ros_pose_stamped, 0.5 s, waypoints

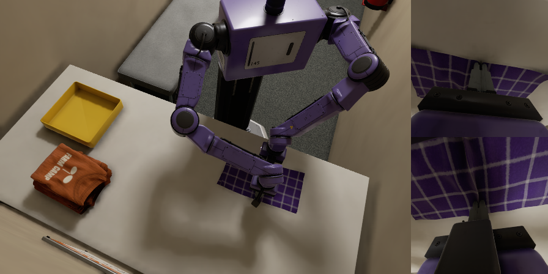R 522 -107 14, 0 0 -100, 52 85 0, 2. L 408 -36 14, 7 -5 -100, 52 85 0, 3. Base. Camera 812 -414 1093, -47 12 -87, 21 98 2
right_pose: {position: {x: 0.5218, y: -0.1069, z: 0.0137}, orientation: {x: 0.270, y: 0.963, z: -0.001, w: 0.002}}
right_gripper: {position: 0.0022}
left_pose: {position: {x: 0.4078, y: -0.0363, z: 0.0144}, orientation: {x: 0.271, y: 0.961, z: -0.013, w: 0.042}}
left_gripper: {position: 0.0033}
base: {forward: 0.0000, left: 0.0000, turn_left: 0.000}

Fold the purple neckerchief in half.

right_pose: {position: {x: 0.5225, y: -0.1072, z: 0.0274}, orientation: {x: 0.275, y: 0.961, z: -0.002, w: 0.001}}
right_gripper: {position: 0.0029}
left_pose: {position: {x: 0.4080, y: -0.0364, z: 0.0290}, orientation: {x: 0.272, y: 0.961, z: -0.014, w: 0.042}}
left_gripper: {position: 0.0030}
base: {forward: -0.0004, left: 0.0000, turn_left: 0.000}
